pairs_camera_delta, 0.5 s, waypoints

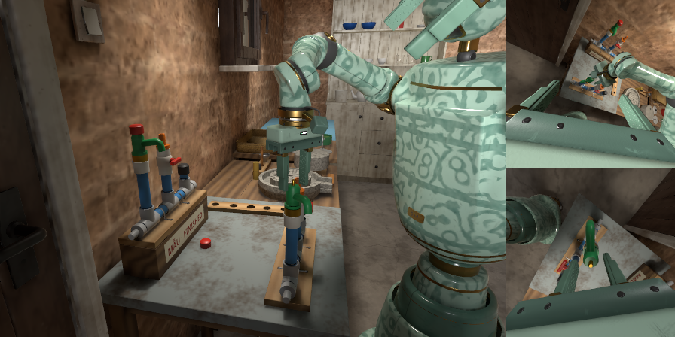R 84 27 649, 1 95 31, -82 19 -54, 45. L 200 -181 409, -57 59 58, 12 -63 76, 110. Base. Camera 1242, -1 -95 -31

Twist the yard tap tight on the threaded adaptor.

R: position x=+0 y=+0 z=+0 rotation rx=-0.6 ry=-58.2 rz=-19.1 | L: position x=+0 y=+0 z=+0 rotation rx=-0.1 ry=-0.1 rz=+0.0 | base forward=+0 left=+0 turn_left=+0.0
